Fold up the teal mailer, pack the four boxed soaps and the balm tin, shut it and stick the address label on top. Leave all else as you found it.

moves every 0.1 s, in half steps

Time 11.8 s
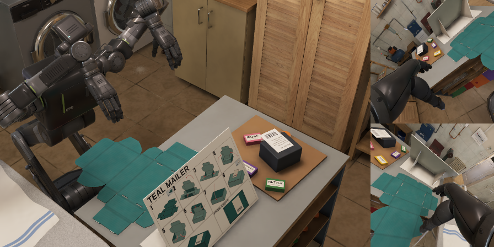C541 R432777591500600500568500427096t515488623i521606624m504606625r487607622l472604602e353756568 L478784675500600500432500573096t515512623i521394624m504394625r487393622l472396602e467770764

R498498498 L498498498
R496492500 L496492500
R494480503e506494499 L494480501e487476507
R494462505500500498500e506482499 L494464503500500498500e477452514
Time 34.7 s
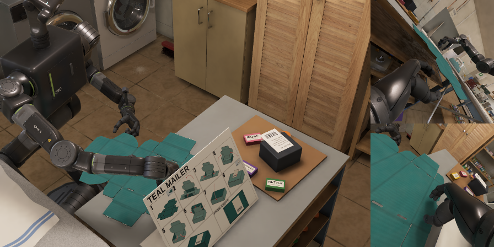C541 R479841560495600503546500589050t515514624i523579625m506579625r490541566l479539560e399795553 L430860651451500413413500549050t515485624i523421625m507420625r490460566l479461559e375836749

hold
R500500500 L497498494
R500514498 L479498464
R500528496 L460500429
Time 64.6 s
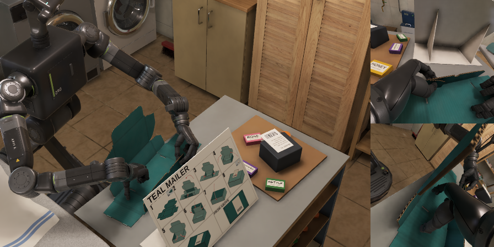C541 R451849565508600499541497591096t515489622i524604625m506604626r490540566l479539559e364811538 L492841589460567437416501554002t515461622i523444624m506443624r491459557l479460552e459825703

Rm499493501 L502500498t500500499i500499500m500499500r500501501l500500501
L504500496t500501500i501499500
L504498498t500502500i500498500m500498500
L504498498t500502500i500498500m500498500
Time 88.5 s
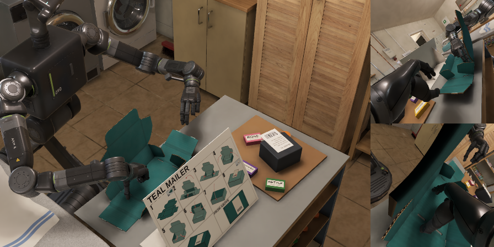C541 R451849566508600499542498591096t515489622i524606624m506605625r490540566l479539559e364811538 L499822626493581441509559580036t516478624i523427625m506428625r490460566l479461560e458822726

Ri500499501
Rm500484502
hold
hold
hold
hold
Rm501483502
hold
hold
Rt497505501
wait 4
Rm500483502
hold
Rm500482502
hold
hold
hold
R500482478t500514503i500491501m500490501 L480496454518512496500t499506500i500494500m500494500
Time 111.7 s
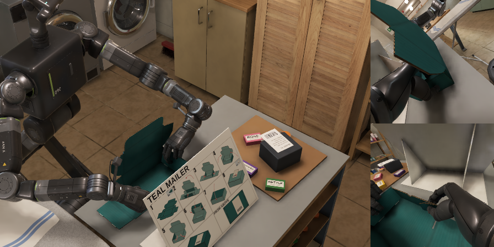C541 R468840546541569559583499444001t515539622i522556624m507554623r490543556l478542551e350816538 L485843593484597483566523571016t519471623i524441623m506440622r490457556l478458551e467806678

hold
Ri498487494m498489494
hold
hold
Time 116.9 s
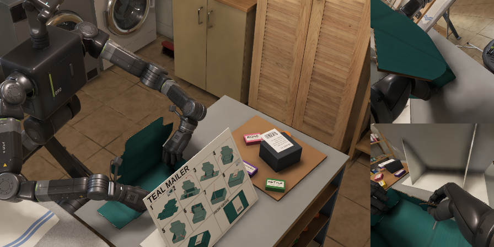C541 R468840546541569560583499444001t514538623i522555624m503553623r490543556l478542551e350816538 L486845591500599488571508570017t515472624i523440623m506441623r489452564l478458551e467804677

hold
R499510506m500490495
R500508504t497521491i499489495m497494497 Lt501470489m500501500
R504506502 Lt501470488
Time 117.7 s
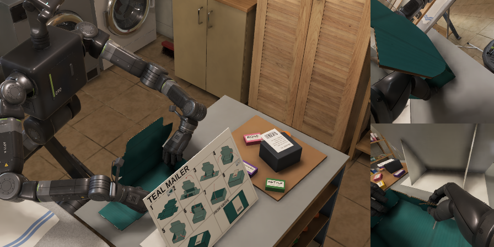C541 R469840545541569560583500444001t514538623i523555624m507553623r490543556l478542551e351816538 L486845591500599488571508570016t515471624i523440623m506441623r489451564l478458551e467804677

hold
hold
Li500502500
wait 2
L504496504487496513500
L507494507478496524500
L509492509472496528500t501470488m500500499
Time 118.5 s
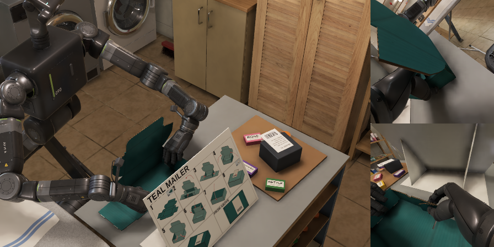C541 R469840545541569560583500444001t514538623i523555624m507553623r490543556l478542551e351816538 L486845591495598483570516570018t515473624i523440624m506440623r489451565l478458551e467806678

L509494511471496531500
L511494511471496531500t501468488m500501500
L511496511471496531500m500501500
L511496511471496531500
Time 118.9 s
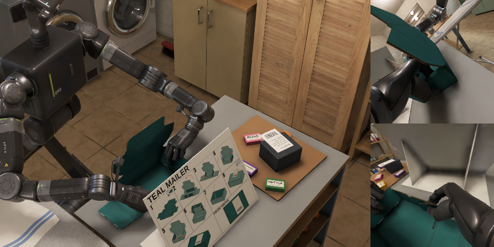C541 R469840546541569560583500444001t515538623i523555624m507553623r490543556l478542551e352816538 L486843591479592468566538565024t515478625i523439624m506439624r489449567l478458551e466808678

L511500511473496530500
L500496504480498522500t502473489i498511497m499510497
L496496500t502476490i498513496m499512496r500501498
Lm499513495
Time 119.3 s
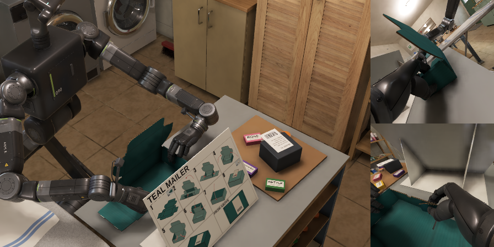C541 R469840545541569560583500444001t514538623i523555624m507553623r490543556l478542551e351816538 L488843592468584456559554560011t514463622i524437625m506437625r489454561l478458551e465810677

L496496498
Lm500511495r500501498
hold
hold
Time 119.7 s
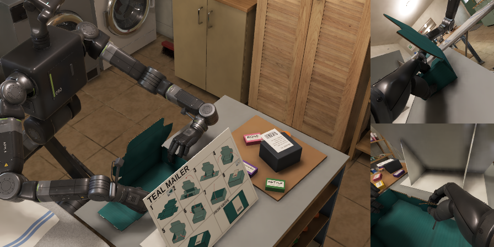C541 R469840545541569560583500444001t514538623i523555624m507553623r490543556l478542551e351816538 L488843592468584456559554560011t514463622i524437625m507437625r489455559l478458551e465810677

L496498498507502493500
L494500497515504487500r500501498
L494502495521508482500
Ri498487494m499490494 L491506493523508484500t502475490i498514496m499512495r500501498
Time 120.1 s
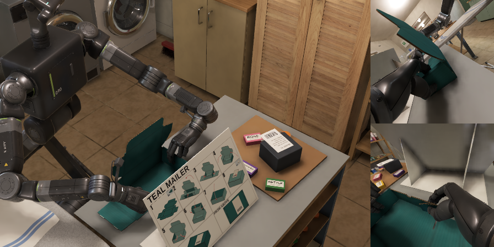C541 R469840545541569560583500444001t514538623i523555624m507553623r490543556l478542551e351816538 L488843592475590465565543563010t514462622i524437625m507438625r490456556l478458551e465808677

R501504506 L491512491529506483500
L489518491531502483500i498515495m499513495
L489522493531502485500t503474488i498514495
L492526495525502492500t504473488m498513494
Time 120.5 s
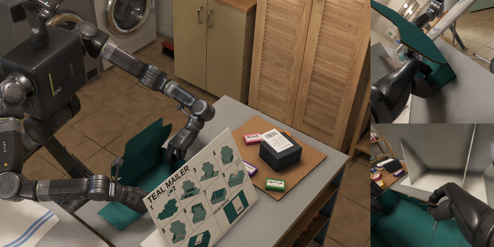C541 R469840545541569560583500444001t514538623i523554624m507553623r490543556l478542551e351816538 L487843591485597480569525568009t514464623i524440625m507441624r490457554l478458551e466804674

hold
hold
L494526501506500501500
hold
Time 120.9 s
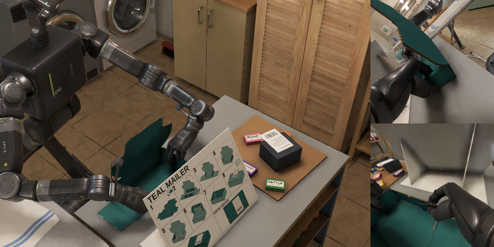C541 R469840545541569560583500444001t514538623i523554624m507553623r490543556l478542551e351816538 L487843591487598483569522569008t515464623i524441625m506441624r490457554l478458551e466803673

Rt499520492m498491495
hold
hold
R501504506500502500500t499511496i499494497m500495497 L496522500
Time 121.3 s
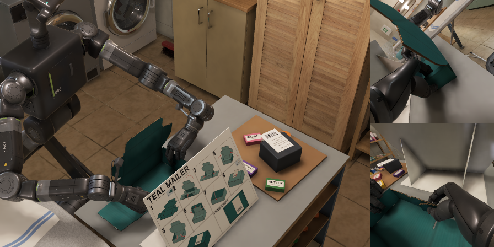C541 R469840545541569560583500444001t514538623i523554624m506553623r490543556l478542551e351816538 L487843591487598483569522569008t515464623i524441625m506441624r490457554l478458551e466803673

R499504506502506498500t500500499i500499500m501500500 L496520498
R497502506504508498500t500499500i500501500m501501500 L496516498
R495502506504510498500t500498500i500501500m500501500 L496512500
R495500506502510498500t500498500i500501500m500501500 L496510500e504492496
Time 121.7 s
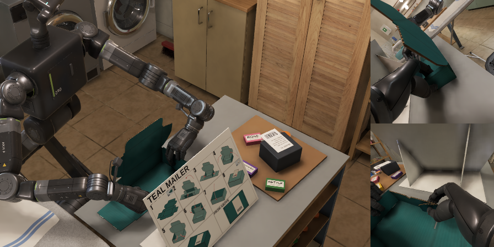C541 R468840545545568558579500439006t514535623i524557624m507556623r490543556l478542551e349817538 L487843591486598484569521569008t514464623i524441625m506441624r490457554l478458551e466803673

R494500505502510498500t500497500i500502500m500502500 L498506502e504492496
R494498505502510500500t500491500i500510500m500511500r500498504l501498502 L507506509
R494498505502510500500t501485501i501514500m500516501r500499503l501497503 L514506521
R496498502500508500500t501485501i500513500m500514501r500498507l500499505 L521506530
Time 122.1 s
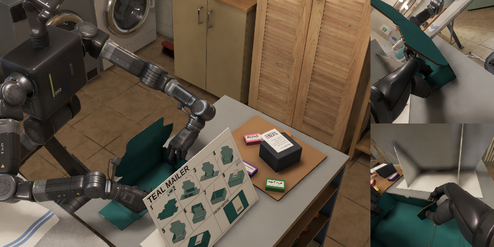C541 R467841545550567556575500433031t514523624i524569624m507570624r490542559l479539554e347818539 L489843593486598484569521569008t514464623i524440625m506441624r490457555l478458551e467802674

R500496502500506500500t501494501i500506501m500506501r500500504l500499504 L523506536
R502496500500504500500r499500504 L525506538502498502500
R502496500t500503501l500500502 L524506540502496502500
R500500498502494498500t500502500r500500502 L522506544502492502500
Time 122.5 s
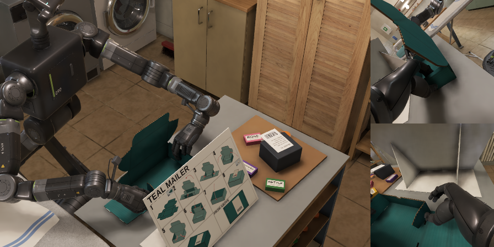C541 R467840545551567555573500432037t515521625i524572625m507573625r490541564l478539558e347819539 L493843599486598484568521570008t514464623i524441625m506441624r490457555l478458551e469802677

R496502500506484495500l501500502 L522506550502486502500
R492504501509472493500r500499501l501500502 L523506558502482502500
R490504503513464491500r500499501 L521506562502480502500
R490508505515458491500r500499501 L522506564502476502500
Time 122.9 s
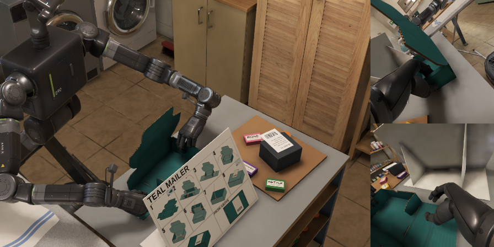C541 R466841545541560568585501448036t515521624i524572625m507573625r490541565l479539560e347817538 L498843609488598482560521577008t514464623i524441625m506441624r490457555l478458551e470806689

R491508511517456488500 L517506561502476502500
R495502510513468491500 L512506543502482502500
hold
L499506508
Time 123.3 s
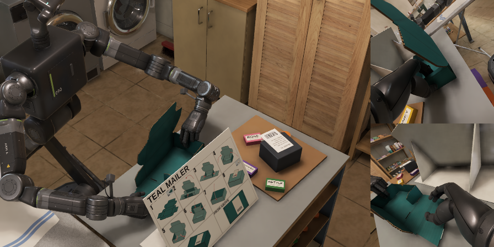C541 R464842547531553579593500463036t515521624i524572625m507573625r490540566l479539560e352820541 L500843615490598481552522583008t514464623i524441625m506441624r490457555l478458551e470809699

hold
hold
hold
hold
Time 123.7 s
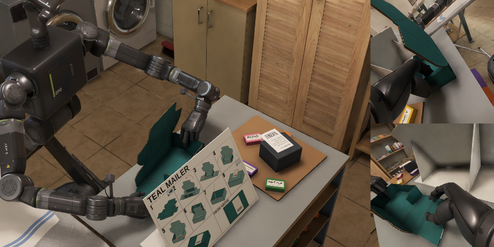C541 R464842547531553579593500463036t515521624i524572625m507573625r490540566l479539560e352820541 L500843615490598481552521583008t514464623i524441625m506441624r490456555l478458551e470809699

R497496506
Lt505474488i497513495m500512494
hold
hold
hold
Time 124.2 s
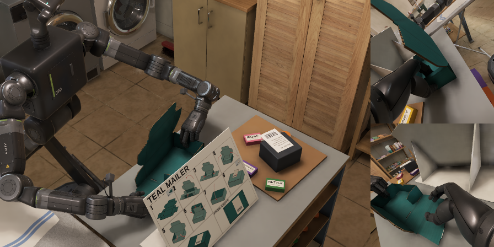C541 R464842547531553579593500463036t515521624i524572625m507573625r490540566l479539560e352820541 L500843615490598481552521583008t514464623i523441625m507441624r490457555l478458551e470809699

Re499488490
Re496476482 Le502496502
Re494470478
Re497476484
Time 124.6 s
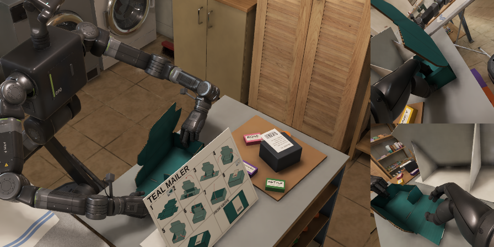C541 R464842547531553579593500463036t515521624i524572625m507573625r490540566l479539560e351816538 L500843615490598481552521583008t514464623i523441625m507441624r490457555l478458551e470808700

hold
hold
hold
R511472533488494503500 L499508506
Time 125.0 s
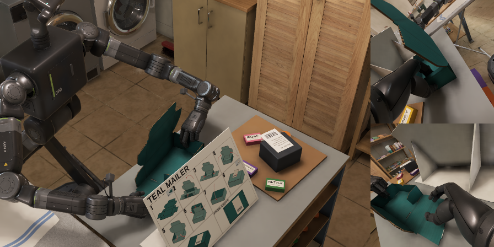C541 R464842547531553579593500463036t515521624i524572625m507573625r490540566l479539560e351815537 L500843615490598481552521583008t514464623i523441625m507441624r490457555l478458551e470808700

R521446562477490508500 L499510506
R531428584469488511500
R531440584469488511500 L499510506
R537458585469488509500e560460493
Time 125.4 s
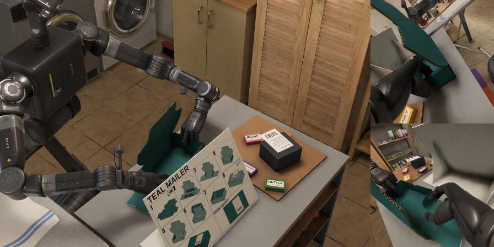C541 R470831563521570569596500471036t515521624i524572625m507573625r490540566l479539560e357807534 L500843615490598481552522583008t514464623i523441625m507441624r490456555l478458551e470808700

R541482581471488509500e565472504 Lt506473488i499512495m499513494
R538504571476490506500e563486513
R531516560482492506500
R517536539488496503500
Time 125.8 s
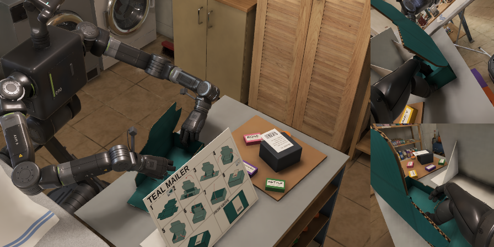C541 R476832575513580558597500477036t515521624i524572625m507573625r490540566l479539560e369803536 L500843615490598481552522583008t514464623i524441625m507442624r490457555l478458551e470808700

R510544521
R505536512
R505510514
R499470514504500498500
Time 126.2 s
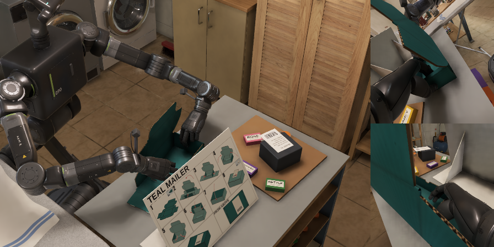C541 R478838578513581557597500478036t515521624i524572625m507573625r490540566l479539560e371806538 L500843615490598481552522583008t515464623i524441624m507442624r490457555l478458551e470808700

R487448507508500497500
R464456475516502497500
R441482441522504496500
R424502416526504494500
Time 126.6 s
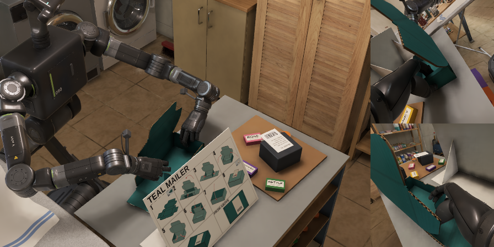C541 R470831572516574566597500476036t515521624i524572625m507573625r490540566l479539560e363805535 L500843615490598481552522583008t514464623i524441624m507442624r490457555l478458551e470808700

R418510413527504492500
R411526425525504492500
R409540446526504494500
R405552466524504494500e402516508 Lt507473488i497511496
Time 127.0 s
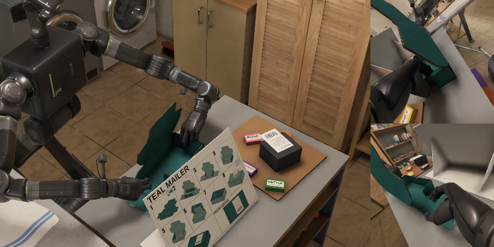C541 R453836558522560577596500473036t515521624i524572625m507573625r490540566l479539560e343808533 L500843615490598481552521583008t515464623i524441624m507442624r490456555l478458551e470808700

R404556480524506494500e407512512
R413544520
R433524560
R479506586
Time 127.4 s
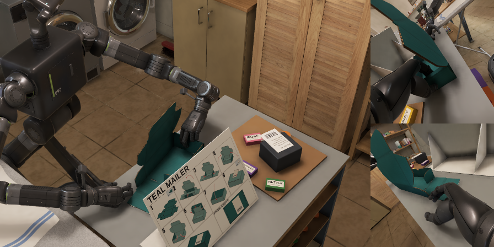C541 R437844563525553581596500471036t515521624i524572625m507573625r490540566l479539560e326808535 L500843615490598481552521583008t515464623i523441625m507442624r490456555l478458551e470808700

R523500584
R552496550502502500500
R559492511502506500500
R559492489500510500500
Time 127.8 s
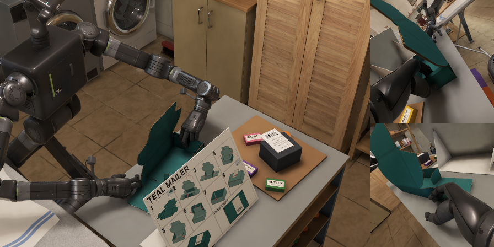C541 R447843571527553581595500468036t515521624i524572625m507572625r490540566l479539560e332811535 L500843615490598481552522583008t515464623i523441625m507442624r490457555l478458551e470808700

R560494493498512500500m499500500
R555498511498516500500m499500501
R549498530500522500500 L499510506
R540498545500524500500
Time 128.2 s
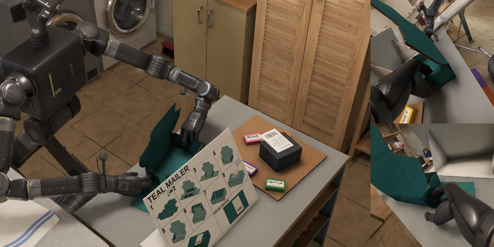C541 R458843573537553577590500457034t515521624i523569625m506572626r490540566l479539560e340812535 L500843615490598481552521583007t515464623i523441625m507442624r490457555l478458551e470808700

R535498551500522500500e524536522
R525498538500516500500i500504500
Ri500502500
hold
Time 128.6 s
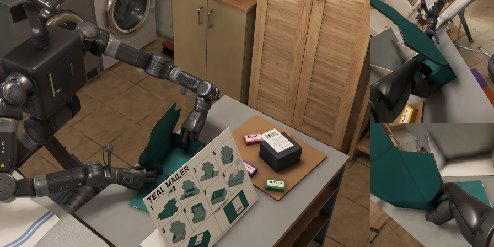C541 R462843579543553573586500449036t515521624i524574625m506572626r490540566l479539560e344817538 L500843615490598481552522583007t515464623i523441625m507442624r490457555l478458551e470808700

R498498502
hold
R500498504t500503500i500501500m501495499
R501498506t500509500m501489499
R503498508500498500500t500511500m500488500
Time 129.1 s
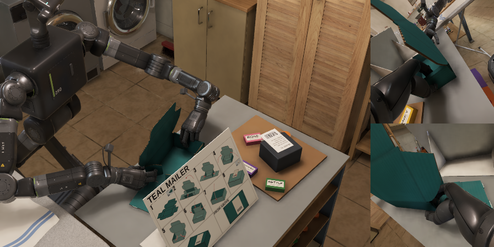C541 R462843579543553573586500449031t515525624i524575625m507568626r490540566l479539560e344818538 L500843615490598481552521583007t515464624i523441625m507442624r490457555l478458551e470808700

R503498508t500503500i500499500m500500499
R503498508500496500500t501501499i500496500m500500498r500500499l500500499
R501496508r500500498l500500498
R501496506r500500498l500500498
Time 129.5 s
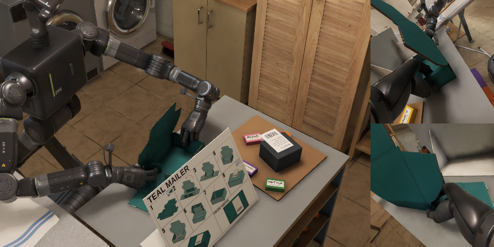C541 R463843580542553574587500450023t516530623i524572625m507565624r490540565l479539559e345817538 L500843616490598481552521583007t515464624i523441625m507442624r490456555l478458551e470808700

R501498506500498500500r500501498l500501498
hold
R500498502
Lt505473488i499510496m498513493
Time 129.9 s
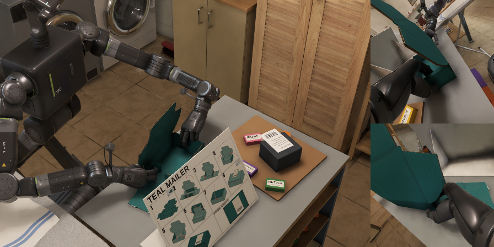C541 R463843581541553574587500451023t516530623i524571625m507565624r490541563l478540557e345817538 L500843616490598481552521583007t515464624i523441625m507442624r490456555l478458551e470808700

hold
hold
hold
R500498500t500499500m500501500
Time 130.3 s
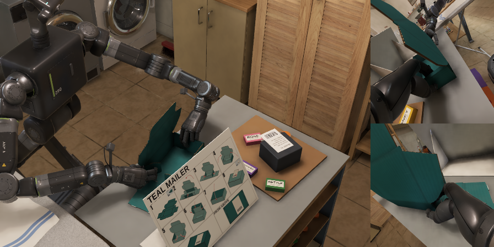C541 R463843581541553574587500451023t516530623i524571625m507565624r490541563l478540557e345817538 L500843616490598481552521583007t515464623i524441625m506442624r490456555l478458551e470808700

Rt499495501i500501500m500504501r500499501l500499501 Lt506473488m500512494
R500496498t499492501m500506501r500500502l500500502
Rt499493501i500501500m500506501r500500502
R500496496r500500502l501500501
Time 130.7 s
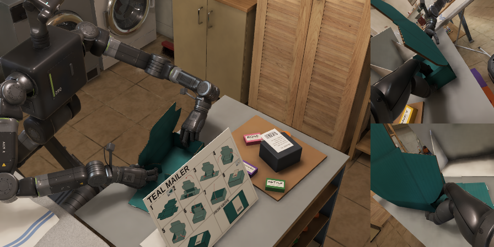C541 R463843580541553574587500451034t515523624i524572625m507572625r490541565l478540559e345817538 L500843616490598481552521583007t515464624i524441625m507442624r490456555l478458551e470808700

R495498486t500498500
R490498475
R485498467l500499501
R485498467500496500500
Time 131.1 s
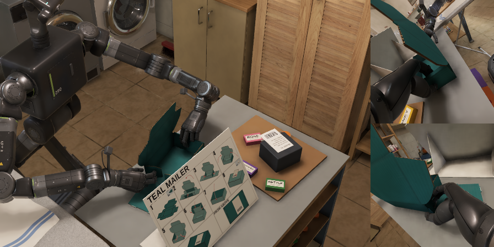C541 R461842575541553574587500451036t515521624i524573625m507573625r490540566l479539560e343814536 L500843615490598481552521583007t515464624i524441625m507442624r490456555l478458551e470808700

R483498467500494500500
R485496467496490498500
R495490464485482489500
R509482461470470481500
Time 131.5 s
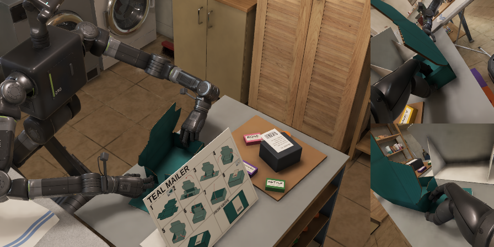C541 R459842568536556575591494460036t515522624i524572625m507573625r490540566l479539560e341810534 L500843615490598481552521583007t515464624i524441625m507442624r490456555l478458551e470808700

R522474458453458470500e534534519
R532466455443450463500
R535468463438446459500
R538466475436444457500
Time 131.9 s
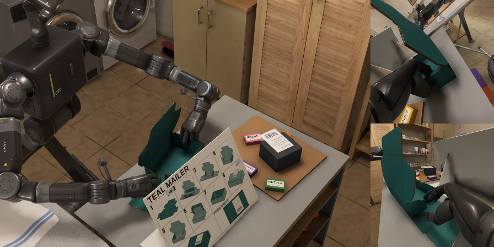C541 R465837559529574561593463500036t515521624i524572625m507573625r490540566l479539560e350815537 L500843615490598481552521583007t515464624i524441625m507442624r490456555l478458551e470808700

R538472495436444455500
R537474509438446457500
R538476521441450463500
R539476529447458470500 Lm498513493
